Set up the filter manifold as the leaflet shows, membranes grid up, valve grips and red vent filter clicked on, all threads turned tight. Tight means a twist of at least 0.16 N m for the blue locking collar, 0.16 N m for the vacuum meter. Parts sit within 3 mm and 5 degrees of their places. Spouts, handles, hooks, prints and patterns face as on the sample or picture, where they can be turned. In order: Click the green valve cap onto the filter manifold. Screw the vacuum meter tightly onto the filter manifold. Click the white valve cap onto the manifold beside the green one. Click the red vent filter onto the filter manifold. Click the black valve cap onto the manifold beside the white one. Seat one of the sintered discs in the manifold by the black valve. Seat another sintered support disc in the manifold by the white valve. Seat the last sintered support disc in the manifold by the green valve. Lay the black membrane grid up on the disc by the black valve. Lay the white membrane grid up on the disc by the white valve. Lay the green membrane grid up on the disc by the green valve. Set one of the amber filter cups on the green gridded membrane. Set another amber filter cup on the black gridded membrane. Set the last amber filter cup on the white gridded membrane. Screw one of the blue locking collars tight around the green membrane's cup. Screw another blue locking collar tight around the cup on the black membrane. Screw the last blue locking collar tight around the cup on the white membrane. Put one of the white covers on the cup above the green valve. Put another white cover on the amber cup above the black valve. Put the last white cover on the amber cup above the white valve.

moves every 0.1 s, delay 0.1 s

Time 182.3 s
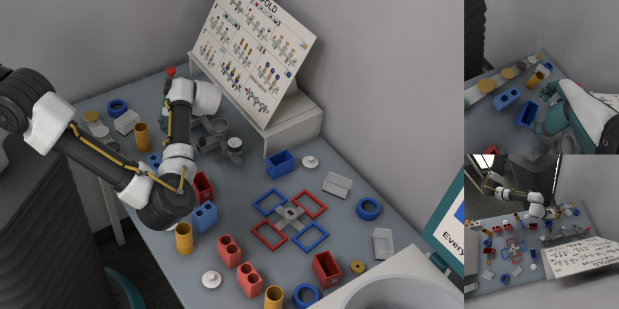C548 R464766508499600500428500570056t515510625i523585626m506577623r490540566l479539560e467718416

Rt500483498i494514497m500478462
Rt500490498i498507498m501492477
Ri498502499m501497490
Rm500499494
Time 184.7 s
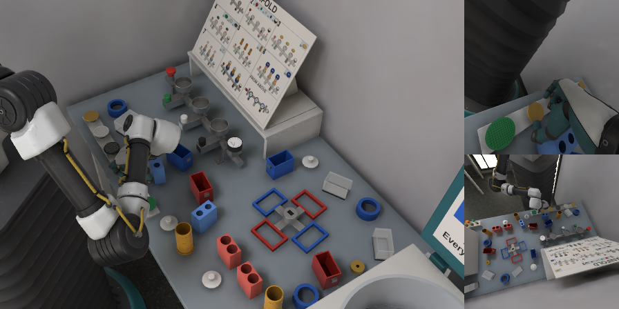C548 R434787486500600500406500534034t515513611i515581612m506544574r490540565l479539559e443734404

hold
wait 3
R499499502
hold
hold
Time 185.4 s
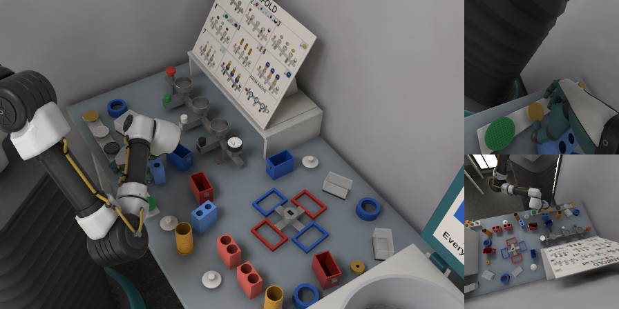C548 R434787486500600500406500534034t515513611i515581612m506544574r490540566l478539560e443734404

hold
R500504501
R501508501499499500500
R501511501
R500512501500500500500
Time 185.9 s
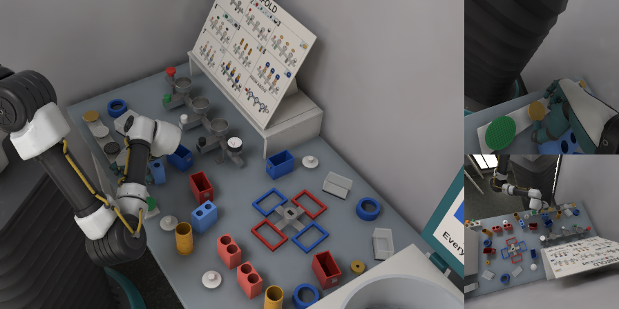C548 R434789486500600500406500534034t515513611i515581612m506544574r490540566l478539560e441735405

R499511501
R499509501
R499504501
hold
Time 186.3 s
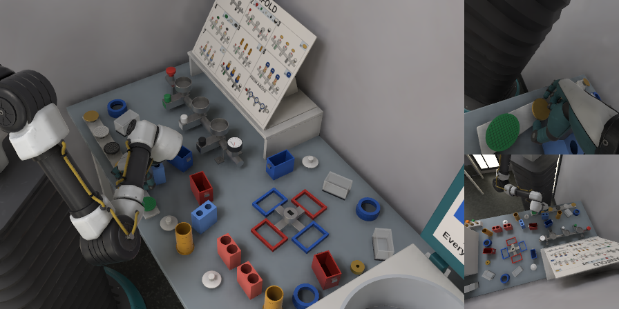C548 R435794487500600500406500534034t515513611i515581612m506544574r490540566l478539560e438738406

hold
Rt501505495i501495495
hold
hold
Rt500505499i500495499
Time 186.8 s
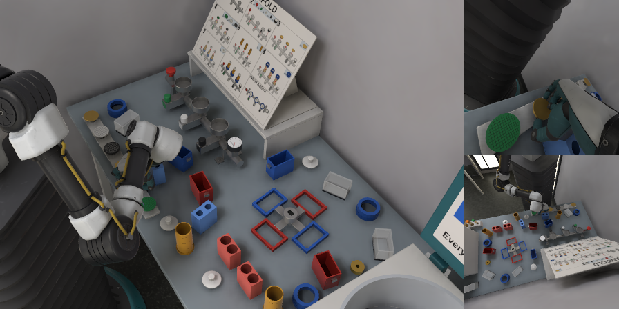C548 R434794487500600500406500534028t516517607i516577608m506544574r490540566l478539560e437738406

Rt500501500i500499500
Rt500503500i500497500m500500499r500500498l501500499
Rt500504499i500497499m500500497r500500497l501500497
R499496501i500496499
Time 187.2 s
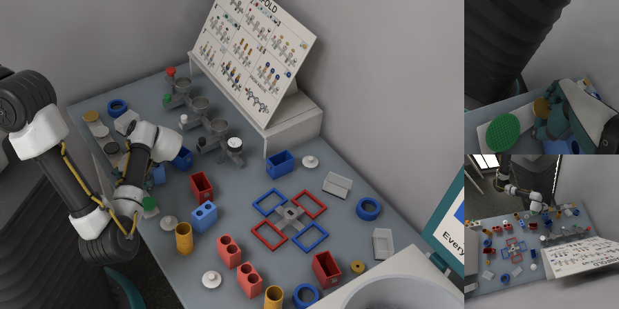C548 R434794487500600500406500534026t516518607i516575608m506544573r490540565l479539559e437738406

R499492501m500500497r500500497l501500497
R500484501m500500497r500500497l500500498
R501474502m500500497l500500498
R505461504m500500497r500500497l500500498
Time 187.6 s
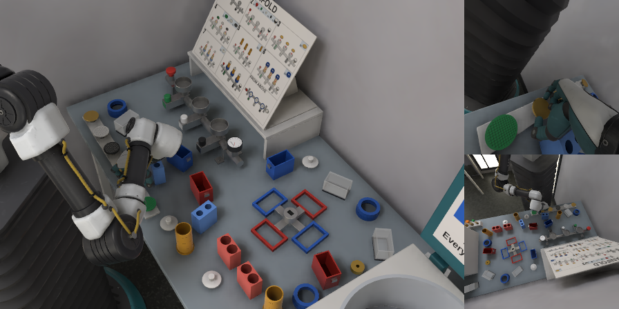C548 R435790487500600500406500534025t516519606i516575607m506544569r490540561l479539556e440736405

R509453508m500500497l500501498
R517453515500502500500
R526459521500503500500t500503500i500496499m500501498r500501499l500501499
R535470527500504500500
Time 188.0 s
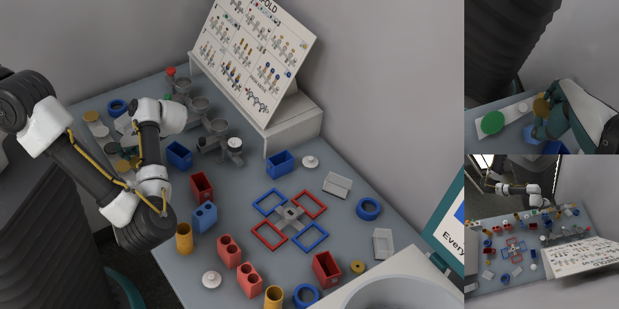C548 R440771491500600500407500536025t516520606i516575607m506544566r490540559l479540553e458723406

R540482531500504501500
R544491534500504500500m500500499r499501499l500501499
R544496534500504500500
R545498534500504500500
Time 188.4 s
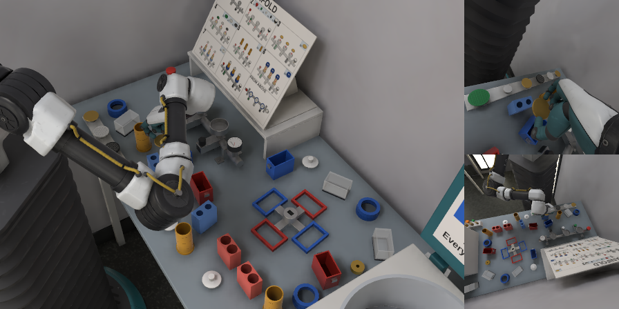C548 R458765503500600500409500541025t516519607i516575607m506545565r490541558l478541553e466719417

R546499534500504499500
R545499534500504499500
R545500533500504499500
R543502531500503499500
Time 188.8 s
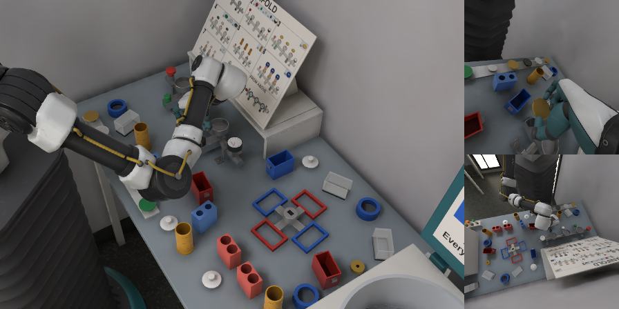C548 R477765517499600500411499546025t516519607i516575607m506545564r490541558l478541552e464726437

R539506529500503499500
R526510520
R514513511500501498500
R506511504
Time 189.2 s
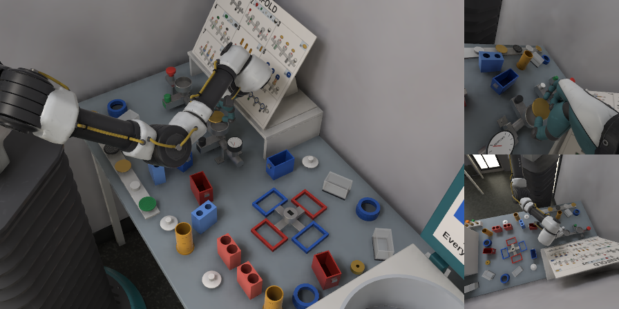C548 R491768528498600500413499549025t516519607i516575607m506545564r490541558l478541552e462722459

R501506500
hold
R498500499
hold
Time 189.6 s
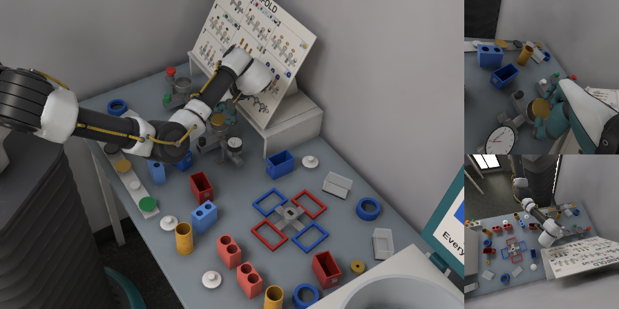C548 R493771528500600500413500549025t516519607i516575607m506545564r490541558l478541552e461722462

hold
R499498499
hold
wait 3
R498497497
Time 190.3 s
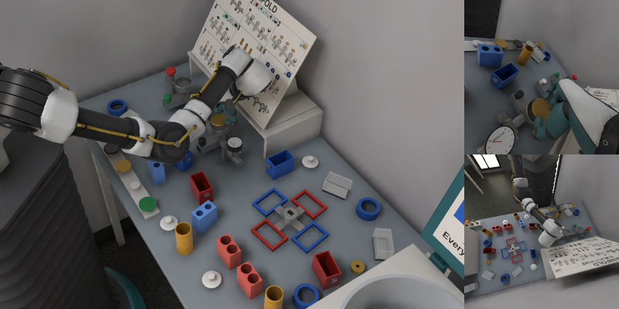C548 R493771528500600500413500549025t516519607i516575607m506545564r490541558l478541552e461722462

hold
hold
Rt501504499r500501499
hold
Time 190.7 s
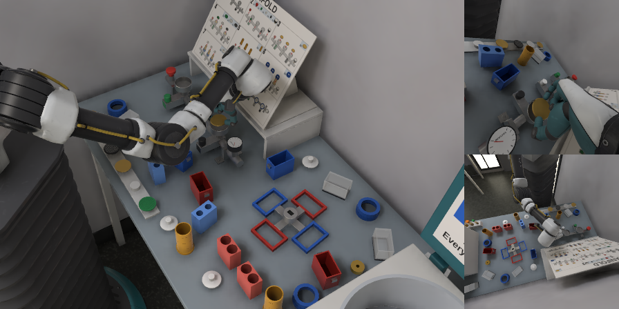C548 R493771528500600500413500550025t516519607i516575607m506545564r490541558l478541552e461723461

R499499500
R499503500
R499505500
R499506500
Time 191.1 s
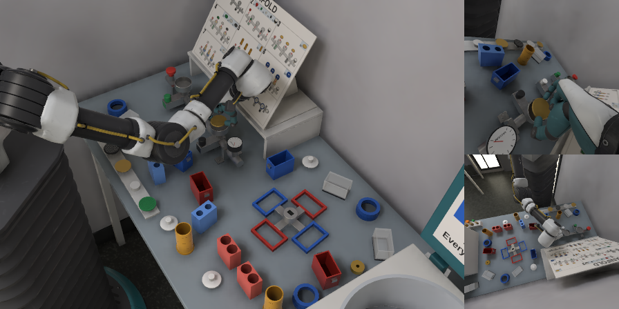C548 R493773528500600500413500549025t517519607i516575607m506545564r490542557l478541552e461723461

R499504499
hold
R499499499
hold
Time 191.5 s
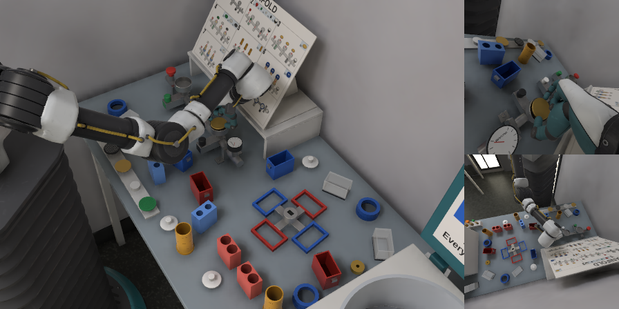C548 R493775528500600500413500549025t517519607i516575607m506545564r490542557l478541552e461723462

hold
Rt500502499i500498499
Rt500501500i500499500
Rt499498500i500502500
Rt499496502i499504501
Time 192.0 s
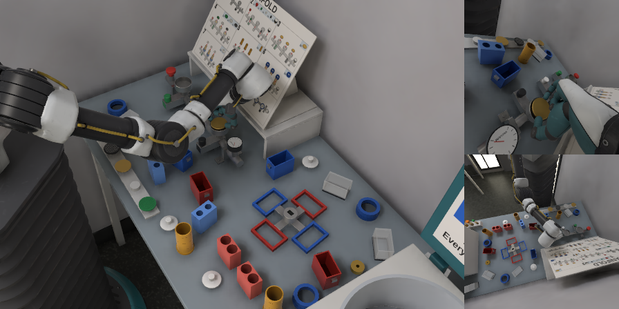C548 R493775528500600500413500550025t517519607i516575608m506545564r490542557l478541552e461723462

Rt499494505i499506505m500500502r500500501l500499501
Rt499495504i499505504m500499505r500500503l500499504
Rm500500506r500499503
Rm500500506r500497504
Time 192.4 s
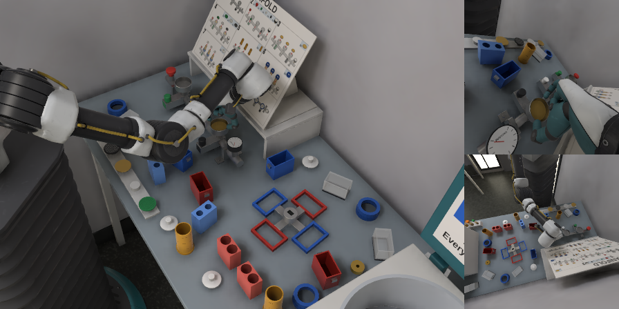C548 R493774528500600500413500549034t516513611i515581612m506544568r490542559l478540554e461723462

Rm500500505r500498504l500500502
R498497499
R497494498r500500502l501500502
R492488496r500500502
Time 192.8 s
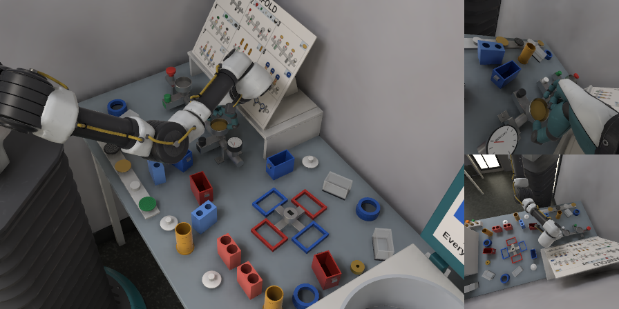C548 R493774528500600500413500550035t515513611i515581612m506544574r490540563l478540557e461723462

R483484493
R469486489r500500502l500499501
R457491484m500500501r500501501
R450495482r500501501
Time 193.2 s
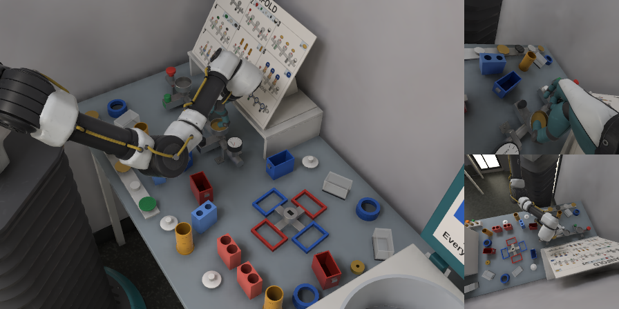C548 R484769525501600500413501550035t515513611i515581612m506544574r490539565l478540559e461726454

R449498482l501500501
R449500482
R450500483
R450500483
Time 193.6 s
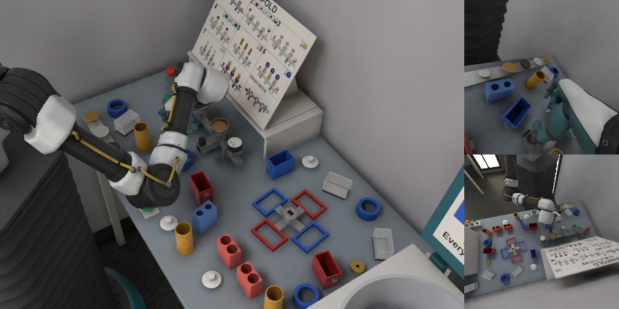C548 R463769517501600500413501550035t515513611i515581612m506544575r490540566l479539560e457732437

R450500482
R451501483500501501500
R451503483
R451508483
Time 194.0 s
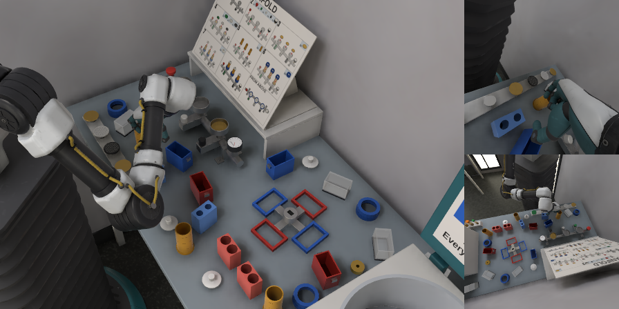C548 R442770510500600500414500550035t515513611i515581612m506544575r490540566l479539560e448738427

R456516485
R464526488
R475530492
R486527496
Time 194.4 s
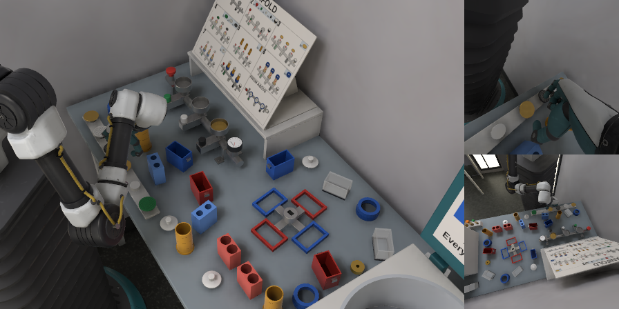C548 R425778504500600500414500550035t515513611i515581612m506544575r490540566l479539560e427747422

R495520499
R500511501
R500505501
R499502501
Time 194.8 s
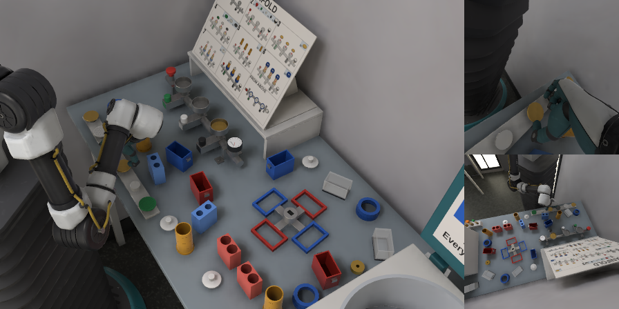C548 R424786503500600500414500550035t515513611i515581612m506544575r490540566l479539560e418749421

hold
hold
hold
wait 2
R500500502
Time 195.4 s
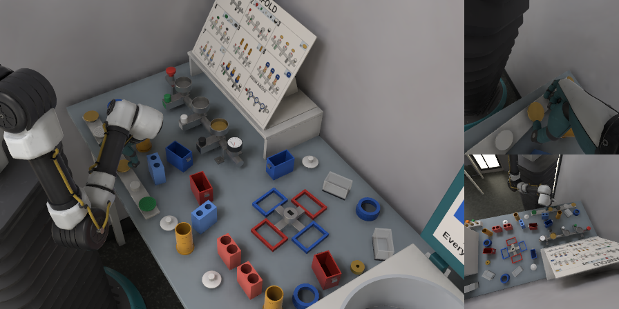C548 R424786503500600500414500550035t515513611i515581612m506544575r490540566l479539560e418749421

R500500503
hold
hold
hold
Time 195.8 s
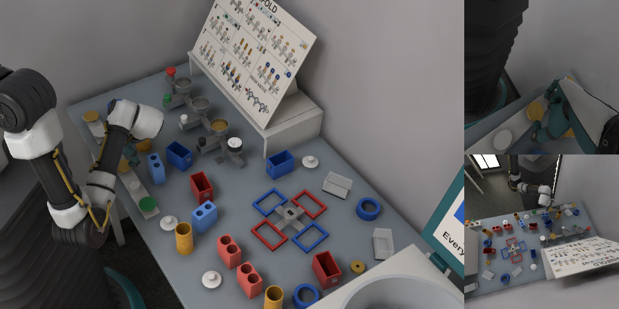C548 R424787504500600500414500550035t515513611i515581612m506544575r490540566l479539560e417749422

R499503501
R500508501500499500500
R500512501
R500512501
R499511500
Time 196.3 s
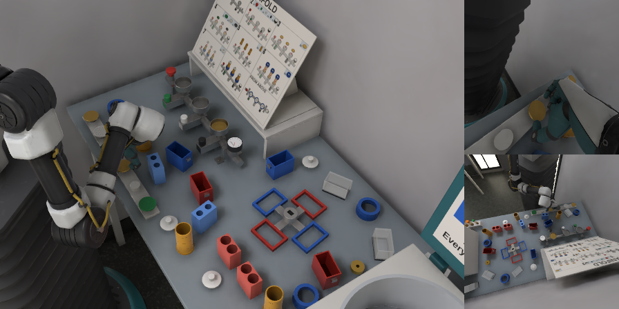C548 R424790504500600500413500549035t515513611i515581612m506544575r490540566l479539560e417749423

R499508500
R499505500
R499501501
hold
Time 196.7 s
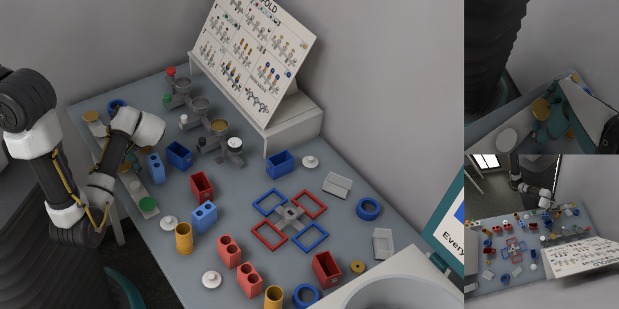C548 R424794504500600500413500550035t515513611i515581612m506544575r490540566l479539560e416749423

hold
Rt501505496i501495496
hold
Ri501496497
Rt500503498i500497499
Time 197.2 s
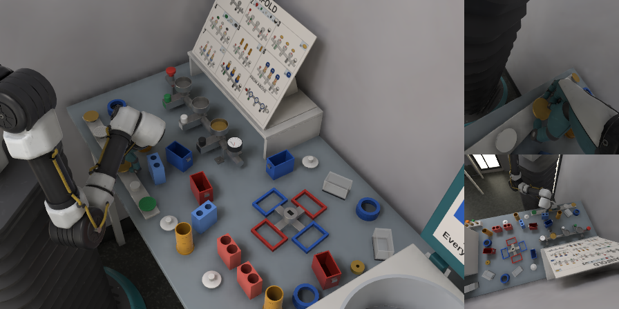C548 R424794504500600500413500549029t516516608i516577609m506544575r490540566l479539560e416749423

Rt500505499
Rt500502499m500500499
Rt500504499i500496498m500500497r500500497l500500497
hold
R499497501i501495499m500500497r500500497
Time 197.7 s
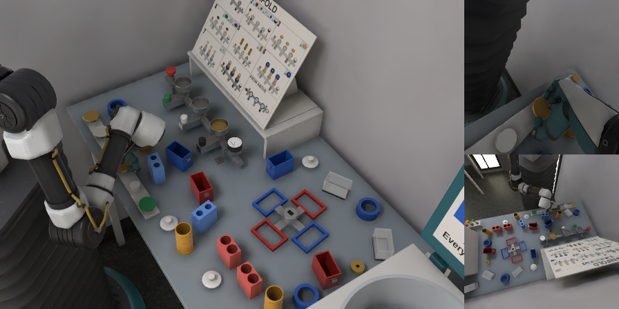C548 R424794504500600500413500549026t516519606i516575607m506544573r490540565l479540558e416749423

R499495501m500500497r500500497l500500498
R500489500m500500497r500500497l501501498
R500480500i500497499m500500497r500500497l501501498
R500469501t501504499m500500497r500500497l500501498
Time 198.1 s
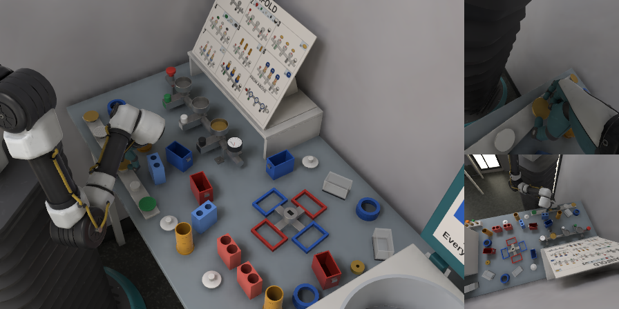C548 R424791504500600500413500549025t516519607i517574608m506544569r490540561l479540555e416749423

R501457503
R505450506m500500497r500501498l500500498
R510448510
R518454517
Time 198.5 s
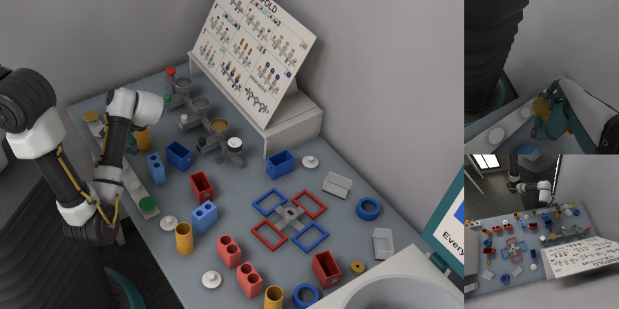C548 R426773505500600500413500550025t517519606i516575607m506544566r490541558l478541553e424748423

R525463525r500501499l500501499
R532475531
R536488534
R539497536
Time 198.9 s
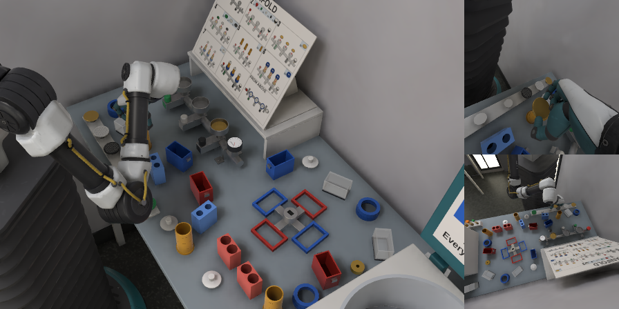C548 R437760516500600500413500549025t517519606i516575607m506544565r490542557l478542552e441742434

R539502536
R539503536
R539504536
R539504536
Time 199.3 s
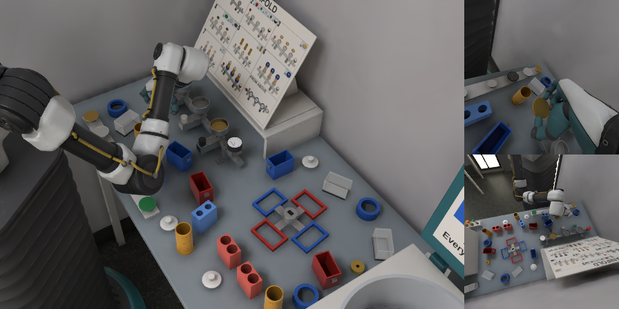C548 R454761531499600499413499549025t517519606i516575607m506544565r490542557l478542552e447738451

R539505535
R538506534
R533508531
R527509525
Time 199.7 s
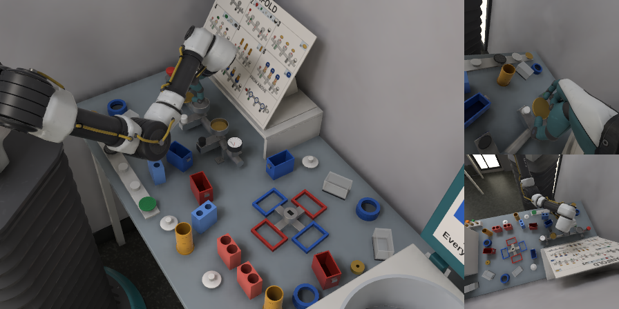C548 R471764545498600499413499549025t517519606i516575607m506544565r490542557l478542552e449729470

R518512516
R509513508
R502510502
R500505500
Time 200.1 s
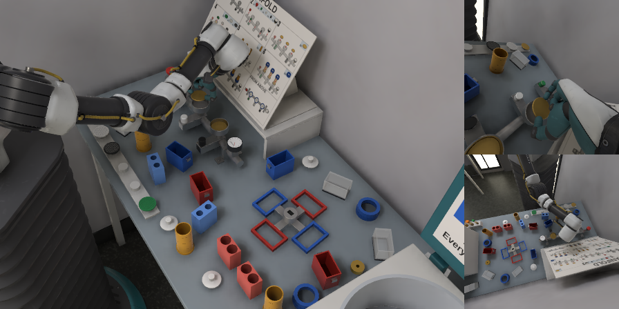C548 R478770551499600500413499549025t517519606i516575607m506544565r490542557l478542552e450719482

hold
hold
R498499500
hold
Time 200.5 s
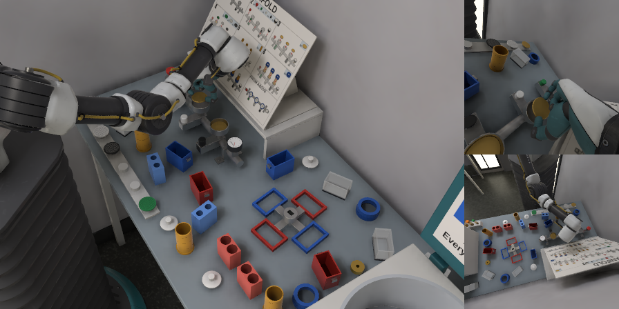C548 R478771551500600500413500550025t517519606i516575607m506544565r490542557l478542552e450719482

hold
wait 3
R498497498
R498497497
hold
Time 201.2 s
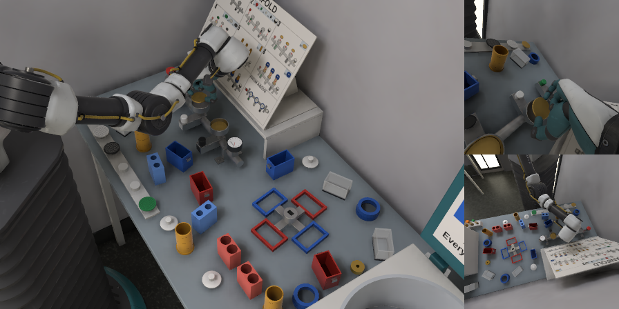C548 R478771551500600500413500550025t517519606i516575607m506544565r490542557l478542552e450719482

hold
hold
R500502500
R501505500500500499500
R500507500
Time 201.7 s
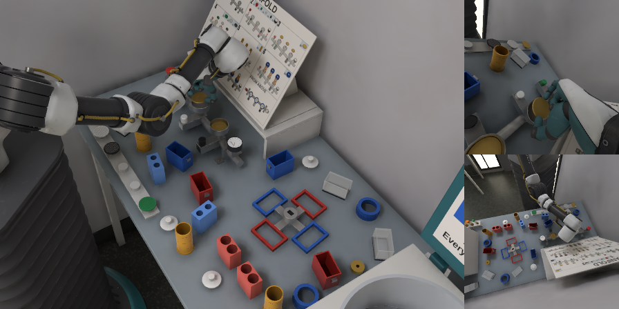C548 R478771551500600500413500550025t517519606i516575607m506544565r490542557l478542552e450720482

R499506500
hold
hold
Rt500503500i501496499m500501500
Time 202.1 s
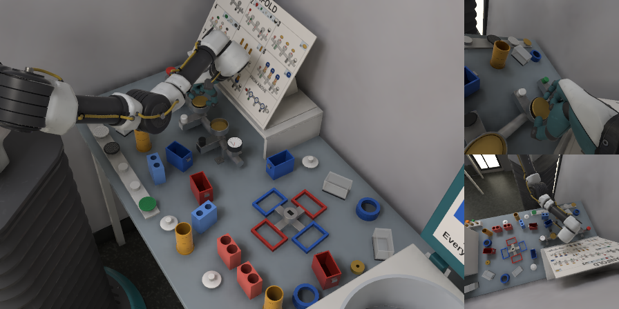C548 R479775551500600500413500550025t517519606i516575607m506544565r490542557l478542552e450719483

hold
Rt499502500i500497499
Rt500501500i500499500m500499500
Rt500499500i500502500m500499500
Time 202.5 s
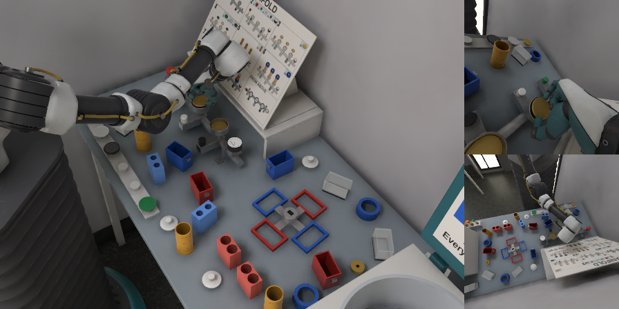C548 R479774551500600500413500550025t516519607i517574607m506545565r490542557l478542552e450719483

Rt500497500i500504500
Rt500495503i499506503
Rt499495504i499505504m500500505r500498503l501498503
Rm500500506r500499506l500499503
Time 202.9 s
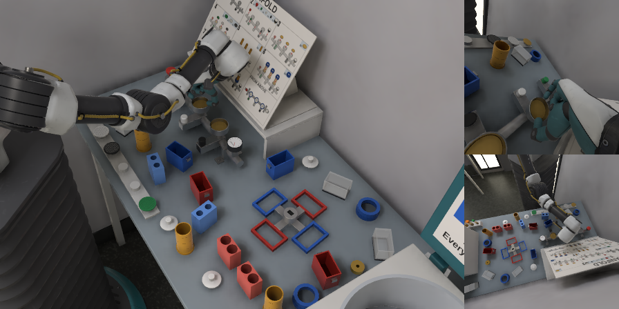C548 R479774551500600500413500550030t516516608i516578608m506544565r490542557l478542552e450719483

Rm500500506l501497504
Rm500500505r500500504l500499505
Rt500499500
R499495499r500500502
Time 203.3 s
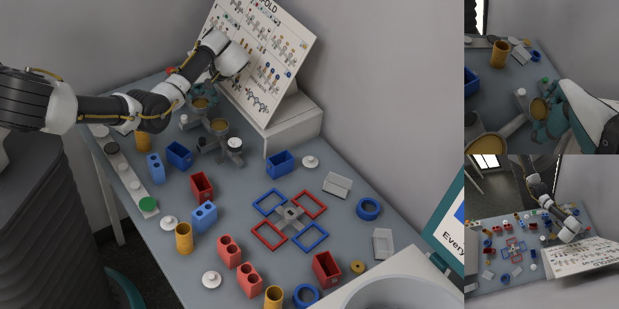C548 R479774551500600500413500550034t515513611i515581611m506544572r490540563l479539557e450719483

R498486499m500500501r500500502
R498477499
R498475498500502500500
R499479499500503500500
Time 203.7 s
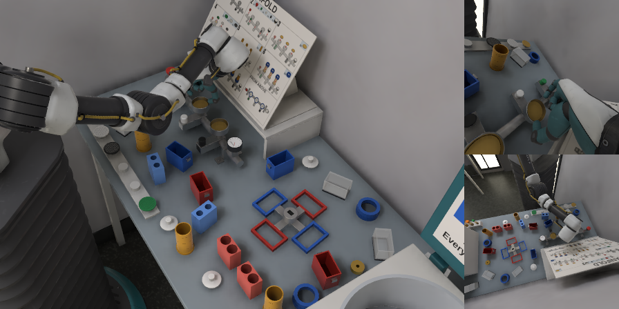C548 R479770551501600500413501550035t516512611i515581611m506544574r490540566l478539559e450719482

R499487499500503500500
hold
hold
hold
